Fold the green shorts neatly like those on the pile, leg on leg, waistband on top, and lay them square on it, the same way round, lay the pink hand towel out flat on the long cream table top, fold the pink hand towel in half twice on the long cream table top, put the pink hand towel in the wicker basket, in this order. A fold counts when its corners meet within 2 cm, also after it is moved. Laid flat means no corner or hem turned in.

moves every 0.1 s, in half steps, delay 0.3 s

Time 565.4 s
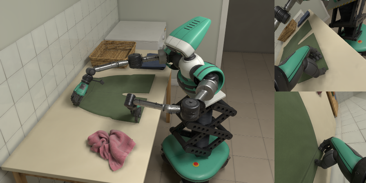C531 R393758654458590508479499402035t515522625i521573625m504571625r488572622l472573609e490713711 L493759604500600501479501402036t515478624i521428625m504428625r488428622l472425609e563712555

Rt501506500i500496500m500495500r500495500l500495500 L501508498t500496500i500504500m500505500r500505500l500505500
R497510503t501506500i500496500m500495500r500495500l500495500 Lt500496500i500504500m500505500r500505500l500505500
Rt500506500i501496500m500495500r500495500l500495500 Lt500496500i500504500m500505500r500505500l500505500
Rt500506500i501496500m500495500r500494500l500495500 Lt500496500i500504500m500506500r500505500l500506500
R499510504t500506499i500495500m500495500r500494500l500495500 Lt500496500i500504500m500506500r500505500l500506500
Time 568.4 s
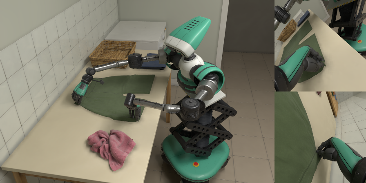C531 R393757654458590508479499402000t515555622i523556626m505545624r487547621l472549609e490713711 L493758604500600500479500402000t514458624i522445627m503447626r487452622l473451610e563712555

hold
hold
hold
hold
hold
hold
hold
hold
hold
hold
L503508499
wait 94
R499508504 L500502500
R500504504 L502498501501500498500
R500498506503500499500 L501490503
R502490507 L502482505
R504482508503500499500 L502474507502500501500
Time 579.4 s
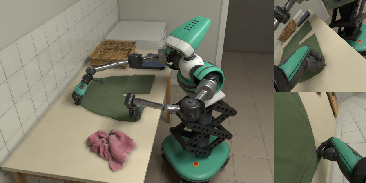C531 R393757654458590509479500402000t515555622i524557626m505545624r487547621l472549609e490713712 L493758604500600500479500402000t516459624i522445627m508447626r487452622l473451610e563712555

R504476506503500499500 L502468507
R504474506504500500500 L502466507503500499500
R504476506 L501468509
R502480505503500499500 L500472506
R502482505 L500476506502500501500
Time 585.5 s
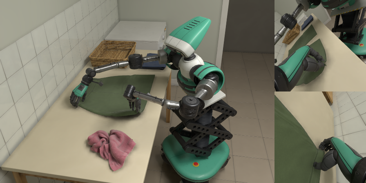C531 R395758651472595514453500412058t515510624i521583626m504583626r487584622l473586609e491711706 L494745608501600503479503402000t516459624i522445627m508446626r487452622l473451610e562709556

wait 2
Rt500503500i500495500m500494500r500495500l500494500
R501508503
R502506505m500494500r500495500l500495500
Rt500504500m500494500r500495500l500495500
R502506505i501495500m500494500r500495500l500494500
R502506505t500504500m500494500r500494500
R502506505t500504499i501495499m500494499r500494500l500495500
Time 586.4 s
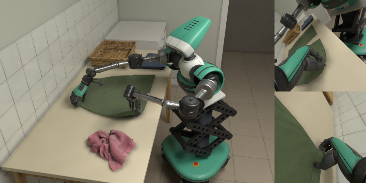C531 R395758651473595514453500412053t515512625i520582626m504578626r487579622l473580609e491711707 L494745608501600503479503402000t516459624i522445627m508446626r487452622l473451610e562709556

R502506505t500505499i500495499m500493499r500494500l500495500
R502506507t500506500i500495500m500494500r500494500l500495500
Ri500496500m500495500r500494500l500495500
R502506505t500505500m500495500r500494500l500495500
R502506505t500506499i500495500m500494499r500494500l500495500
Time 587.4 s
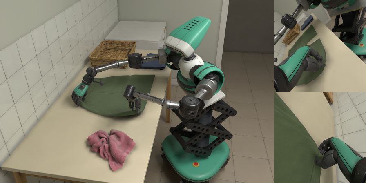C531 R396758653473595515453500412030t515523624i520574625m504561626r487561622l472564609e490712711 L494745608501600503479503402000t516459624i522445627m508446626r487452622l473451610e562709556

Rt500507500i500495500m500494500r500494500l500495500
Rt500508500i500495500m500494500r500495500l500495500
R500506504t500508500i500494500m501494500r500495500l500495500
R502506505t500509499i500494500m501494499l501495500
R500506504t501510499i500494500l501496500
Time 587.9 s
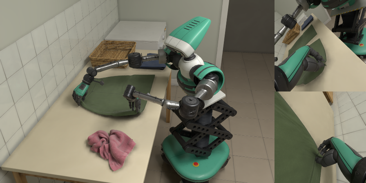C531 R397758654473595515453500412019t515528625i521570626m503554626r487552622l472556609e490712713 L494745608501600503479503402000t516459624i522445627m508446626r487452622l473451610e562709556

Rt501506499i500493500
Ri500493500
Ri500492499
Ri501491499
Ri501492499
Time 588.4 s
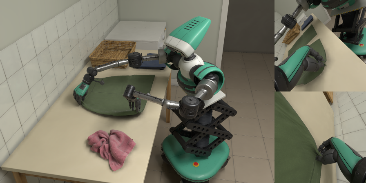C531 R397758654473595515453500412008t514534626i521563626m504550627r487547622l473549609e490712714 L494745608501600503479503402000t516459624i522445627m508446626r487452622l473451610e562709556

Ri500492499
Ri500492499
Ri500492498
Rt501509498i500496498
Rt502525491i498489495m500492496
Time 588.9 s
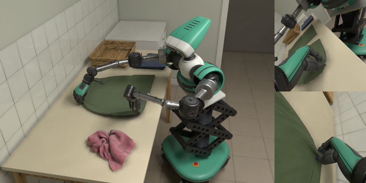C531 R397758654473595515453500412005t515533626i521555626m504550627r487547622l473549609e490712714 L494745608501600503479503402000t516459624i522445627m508446626r487452622l473451610e562709556

Rt505540482i497481491m501488493
Rt507547474i497476488m502485491
hold
hold
R499500502
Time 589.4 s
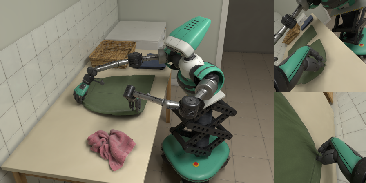C531 R397758654473595515453500412002t514534626i521552626m503550627r487547622l473549609e490712714 L494745608501600503479503402000t516459624i522445627m508446626r487452622l473451610e562709556

R500494504 L499498502
R502484507t507547474i497476488 L499494502503500499500
R504476508t506544477i497478489m503485492 L500490504
R505466510t505537483i498482492m503488493 L503484510e497488501
R505464515t504529489i499486494m502490495 L503476514502500501500
R504464517t503526491i499487495m500490495 L502472518
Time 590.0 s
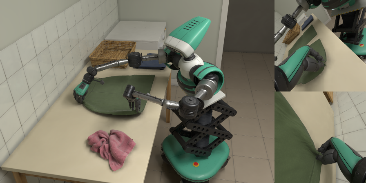C531 R397756655473595515453501412001t514535625i522552626m502550627r487547622l473549609e490711715 L494745608501600504479504402000t516459624i522445627m508446626r487452622l473451610e562709556

R504468517500498500500 L503468520
R504474517500496500500 L505466521
R503478516500496500500t503527490 L505464521
R503480514 L504464523
R505482515500496500500 L506466524
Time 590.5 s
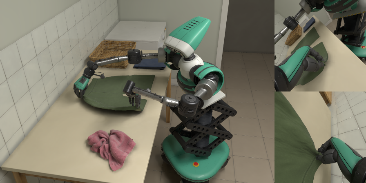C531 R398748658473595515453501411002t514535626i521552626m503551627r487547622l473549609e489708720 L494739612501600505479505402000t516459624i522445627m508446626r487452622l473451610e561706556

R504482517 L507468526
R504484517500496500500 L507468526e496482505
R504484518 L505470527e493478508
R504486518500498500500 L506472530497498501500
R504486518500496500500 L507474533
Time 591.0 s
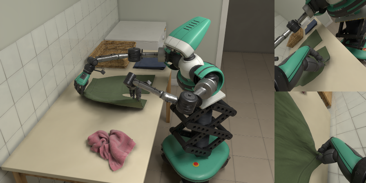C531 R399742663472595514456500410002t514535626i520552626m502551627r487547622l473549609e489706725 L496730618501600505479505402000t516459624i522445627m508446626r487452622l473451610e559703558

R504486518 L507474533497500501500
R504486518500498500500 L507474533
R506488519500498500500 L507476533498500499500
R506490519500496500500 L508478535497500501500
R504490518 L508478535497500501500
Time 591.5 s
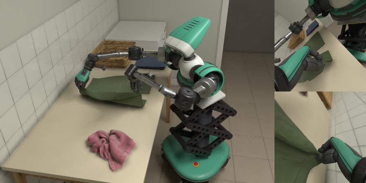C531 R400739667472595513459500409002t514535626i520552626m502551627r487547622l473549609e490705730 L497722626501600503479503402000t516459624i522445627m508446626r487452622l473451610e557698560

R504490517 L508482531
R503492514501498498500 L505484526498500499500
R503494510 L504488518
R502496507 L502492511
L502496507
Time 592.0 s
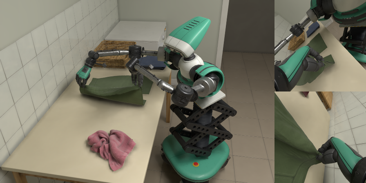C531 R401736672471595512461500408002t514535626i520552626m502551627r487547622l473549609e491705734 L499716635501600501479501402000t516459624i522445627m508446626r487452622l473451610e554695564

hold
hold
hold
hold
hold
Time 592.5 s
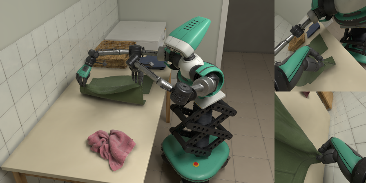C531 R402735674472595512462501408002t514535626i520552626m502551627r487547622l473549609e491705735 L500715638501600500479500402000t516459624i522445627m508446626r487452622l473451610e552694565

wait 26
B498497500
B493489500
B486478500
R501496509497500501500 B480469500
L503496510497500501500 B475463500
R502498505 B473460500
L502498501 B473459500
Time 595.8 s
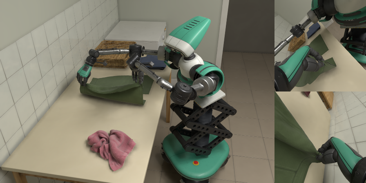C531 R402736678472595513462502408002t514535626i520552626m502551627r487547622l473549609e492705740 L501715642501600501479501402000t516459624i522445627m508446626r487452622l473451610e553694570

B475461500
B478466500
B482473500
B488482500
B495492500
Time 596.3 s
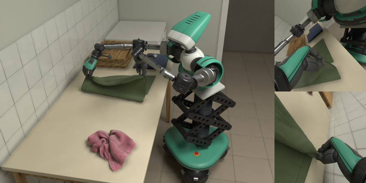C531 R408735704472595512462500408002t514535626i520552626m502551627r487547622l473549609e498705765 L506715668500600500479500402000t516459624i522445627m508446626r487452622l473451610e559693595

hold
hold
hold
hold
hold
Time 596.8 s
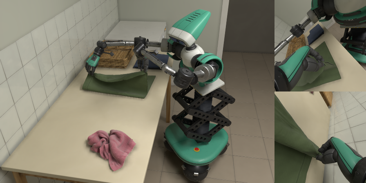C531 R410735714472595512462500408002t514535626i520552626m502551627r487547622l473549609e500705775 L509715678500600500479500402000t516459624i522445627m508446626r487452622l473451610e561693605

hold
hold
hold
hold
hold
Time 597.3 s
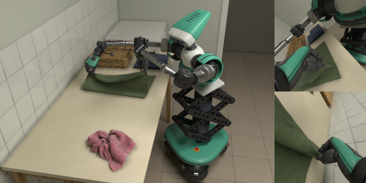C531 R410735714472595512462500408002t514535626i520552626m502551627r487547622l473549609e500705775 L508715678500600500479500402000t516459624i522445627m508446626r487452622l473451610e561693605

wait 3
R501498503497498501500 L502498505497500501500
R502498505 L504498512
R503500510495496502500 L507498522495500502500
R501500513492492504500 L509498527491500501500
R503502516490490503500 L509496533489500502500
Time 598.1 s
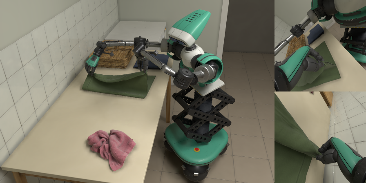C531 R410735714471595511462499407002t514535626i520552626m502551627r487547622l473549609e500705775 L508715678500600499479499402000t516459624i522445627m508446626r487452622l473451610e561693605

R502502518489490502500 L511496538489500502500
R502504518489490502500 L512498541489500502500
R502504518488490504500 L512498541488500504500
R503504516488490504500 L510498540490500505500e488472527
R504504518488490504500 L510498540490500503500
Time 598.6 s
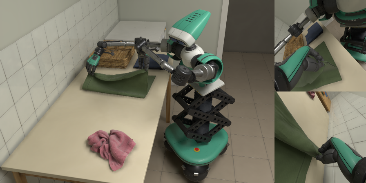C531 R411736717469595502469492405002t514535626i520552626m502551627r487547622l473549609e501708781 L511714685499600491479491403000t516459624i522445627m508446626r487452622l473451610e558690609

R504506518488490504500 L512498541489500502500
R502506518488492504500 L512500541489500502500
R501506515490492503500 L510506540490500503500
R501506515490494503500 L511510538490500503500
R501506513490494505500 L510514536490500503500
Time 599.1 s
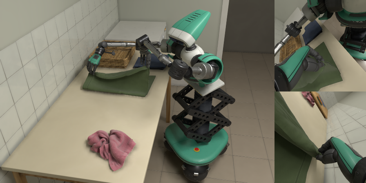C531 R411737721465593488479480404001t514535626i520553626m502551627r487547622l473549609e503713787 L514714696496598481479480404000t516459624i522445627m508446626r487452622l473451610e554684617

R503506514492494505500 L510518536492500504500
R503506514492494504500 L511520534493500502500
R501508513492496504500 L509522533493500502500e489492528
R501508513492496504500 L507522533493500502500e492490527
R501508513490494503500 L510522531493500502500
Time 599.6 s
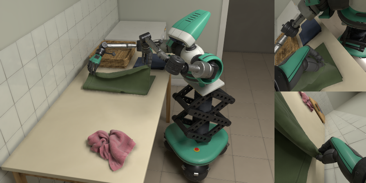C531 R411739724463590478486471405001t514536626i520553626m502551628r487547622l473549609e505716791 L516718706494596472480471406000t516459624i522445627m508446626r487452622l473451610e550681625

R501510513490494503500 L510524531493500502500
R502508511492496504500 L508526531490500503500
R501508513492496504500 L508526531490500503500
R501508513490494505500 L510526531493500502500
R502510511490494503500 L508526529493500502500
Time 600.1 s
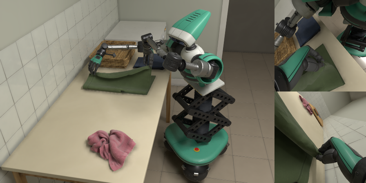C531 R412741728462587469491463408001t514536626i520553626m502551628r487547622l473549609e507720793 L518724714493593465480464409000t516459624i522445627m508446626r487453622l473451610e548679633

R502510511492496504500 L507528526493500502500
R502510511492496504500 L507528526495500502500e494496532
R502512511494496504500 L509530527495500502500
R500510511492496505500 L507530526493500502500
R500508511492496505500 L508530524493500502500
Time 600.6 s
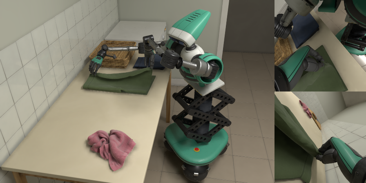C531 R412744731460583460497455411001t514536626i520553626m502551628r487547622l473549609e508723794 L520732721491590458481457412000t516459624i522445627m508446626r487453622l473451610e545680642

R502512511492496504500 L508532524493500502500
R502512511492496504500 L507532522495500502500
R502512511492496504500 L505532521495500502500
R501512509494496504500 L506532519493500502500e486528525
R502508507494496504500e501500498 L506530517e486536520
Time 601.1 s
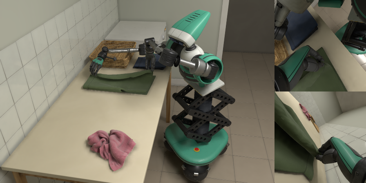C531 R412747733459578453502449414001t515536626i520553626m502551628r487547622l473549609e509727795 L522740728490587452482451415000t516459624i522445627m508446626r487453622l473451610e543680651

R500508506495498502500 L505526515496500500500e492526516
R500502506 L503518510e494518515
R503506503497498501500 L504514508497500501500e494520511
Le497512503
Rt503528489i499484494
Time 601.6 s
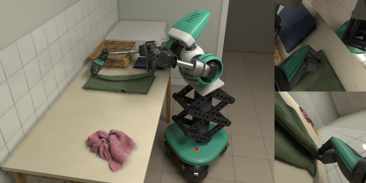C531 R412749736458573447506444418001t515536626i520553626m502551628r487547622l473549609e510728795 L523748733489584448482446417000t516458624i522445627m508446626r487453622l473451610e541687657

Rt503526490i499485494
hold
hold
hold
hold
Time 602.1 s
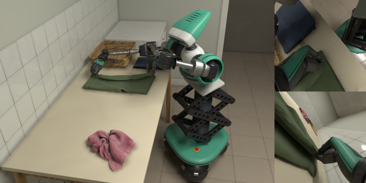C531 R413750736457572445508443418001t514536626i520552626m502551628r487547622l473549609e510729794 L524750734489584447483446418000t516458624i522446627m508446626r487453622l473451610e540689658

L497500501
hold
hold
hold
hold
hold
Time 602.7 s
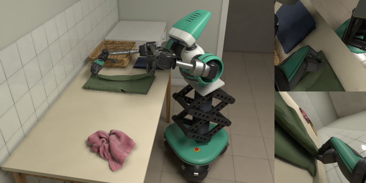C531 R413750736457572446508443418001t514536626i520553626m502551628r487547622l473549609e510729794 L524750734488584447483446418000t516458624i522446627m508446626r487453622l473451610e540689658

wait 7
R499506502503500497500
R500506500505502498500
R498502499507502498500
R500498500510502497500
R501496498514502497500
R501498498517500496500
R501500498517500496500
R501500498517502496500
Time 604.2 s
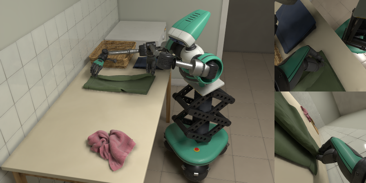C531 R412751736458576450506447415001t514536626i520553626m502551628r487547622l473549609e510728795 L523750734489584447482446418000t516458624i522446627m508446626r487453622l473451610e540689658

R501500498517502496500
R501500498515502495500
R501500498514502497500
R501500498512502496500
R501498498510502497500
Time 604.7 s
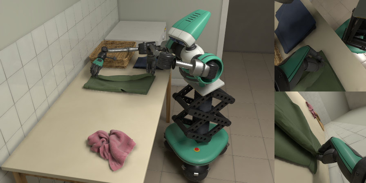C531 R413751736461584463503461408001t514536626i520553626m502551628r487547622l473549609e508724794 L523750734489584447482446418000t516458624i522446627m508446626r487453622l473451610e540689658

hold
hold
R499500502502500501500
hold
hold
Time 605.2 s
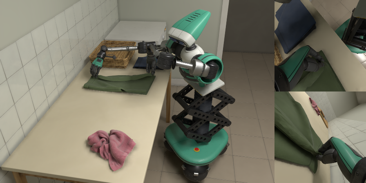C531 R413751736463589471500469405001t514536626i520553626m502551627r487547622l473549609e507721793 L523750734489584447482446418000t516458624i522446627m509446626r487453622l473451610e540689658

L502500501
L506502502
L506504502
L506504502
L506504502
L506504502
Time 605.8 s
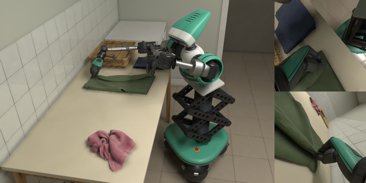C531 R413752736463589472500470405001t515536626i520553626m502551627r487547622l473549609e507721793 L524751734489584447483446418000t516458624i522446627m508446626r487453622l473451610e540689659

hold
hold
hold
hold
hold
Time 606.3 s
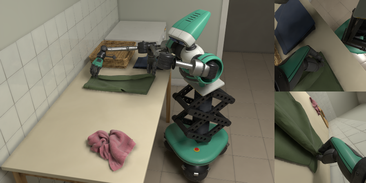C531 R413752736463589472500470405001t515536626i520553626m502551627r487547622l473549609e507721793 L525752734489584447482446418000t516458624i522446627m508446626r487453622l473451610e540690659

L504498500
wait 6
Lt504466481i497520490m496511494r500497501l499497500
L502500501502500501500t501491495i498499498m496495498r500489501l497486502
L502500501503500499500t500519500i499483500m499478499r499472502l498474501
Lt500529501i499480500m500480500r499472500l501473500
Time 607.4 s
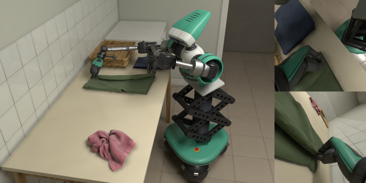C531 R413752736463589472500470405001t515536626i520553626m502551627r487547622l473549609e507721793 L525752734489584447482446418000t516459624i522446627m508446626r487452622l473451610e540690659

Lt500534501i500477499m500483500r501481499
L499500502502500501500t500517500i500487499m499490500r501491498l502491498
Lt500505500i500495499r501496499l501496499
L499498502503500499500t500499500
Lt500498500
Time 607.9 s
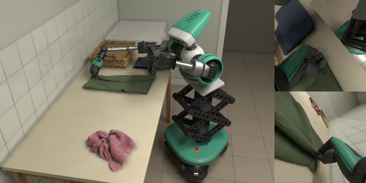C531 R413752736463589472500470405001t515536626i520553626m502551627r487547622l473549609e507721793 L525752734489585448482447417049t515486625i521422626m505424625r487422622l472420610e540690658

hold
L502500501502500501500
hold
L501500503503500499500
hold
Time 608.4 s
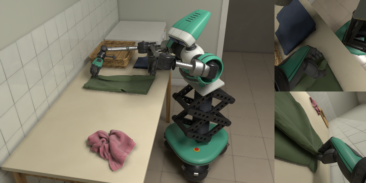C531 R413752736463589472500470405001t515536626i520553626m502551627r487547622l473549609e507721793 L525752735489585449482448416053t515487624i521420625m504419625r488419622l473417609e540690658

hold
L500498500502500501500
hold
hold
hold
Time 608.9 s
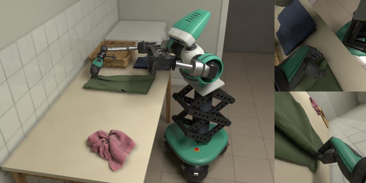C531 R413752736463589472500470405001t515536626i520553626m502551627r487547622l473549609e507721793 L525752735490586451482450416052t515487624i521420625m504419625r488419622l473417609e539691657

L500498500503500499500t500506500i500495500m500495500r500494500l500494500
L499498497507500498500t500510500i500490500m500490500r500490500l500490499
L495498496510500497500r500491500
L493498495513500499500
L492498493516500497500
L490498492518500496500t500501500
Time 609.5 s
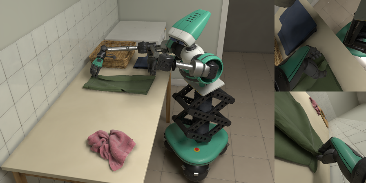C531 R413752736463589472500470405001t515536626i520553626m502551627r487547622l473549609e507721793 L525752735490588453482452414062t515491624i521415625m504414626r488414622l472411609e539692655

L490498492521500495500
L492498493521500495500
L492498493521500495500
L492498493521500495500
L492500493521500495500e507520464
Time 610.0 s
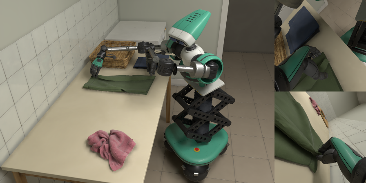C531 R413752736463589472500470405001t515536626i520553626m502551627r487547622l473549609e507721793 L523751734493594468480467408072t515497624i521410625m504409625r488409622l473409609e539696646

L492500493521500495500e506522466
L492502493520500497500
L493504491521500495500
R500496500 L494504493521500495500
L494508493520500497500
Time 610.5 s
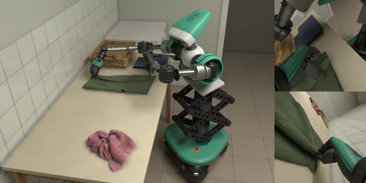C531 R413751736463589472500470405001t515536626i520553626m502551627r487547622l473549609e507721793 L521751733498599487479487403073t515497624i521410625m504409625r488409622l473409609e540703637

L494510493520500497500
L494512493521500495500
L496512494517500496500
L497510497514500497500
L499506497511500498500
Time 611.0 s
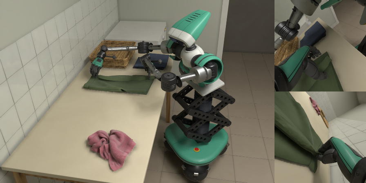C531 R413751736463589472500470405001t515536626i520553626m502551627r487547622l473549609e507722793 L519753732501600507479507402073t515497624i521410625m504409625r488409622l473409609e543713629

L499506497507500498500
L500502500504500500500
L500500500
hold
hold
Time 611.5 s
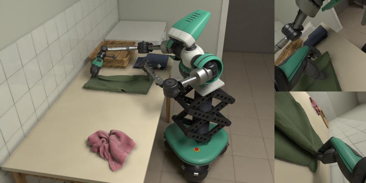C531 R413751736463589472500470405001t515536626i520553626m502551627r487547622l473549609e507722793 L518755732504598520480520404073t515497624i521410625m504409625r488409622l473409609e546721625

L500500504
L501500509
L504500512
L504500517
L505500521
